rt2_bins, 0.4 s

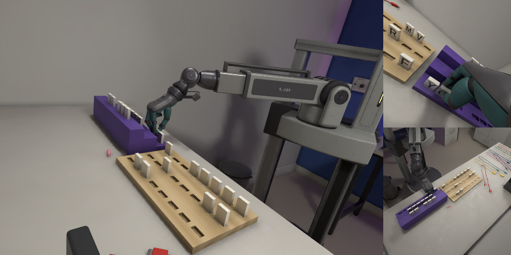R 536 -451 874, 7 0 -100, 93 -37 6, 5, tips 15 37 121, 24 56 122, 7 57 123, -8 29 64, -17 31 56. Base. Camera 1192 92 1200, -81 -49 -33, -56 81 17

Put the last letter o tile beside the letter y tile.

0 127 129 127 120 107 128 255 126 116 134 130 134 130 129 133 131 128 128 128 128 128 128 128 128 128
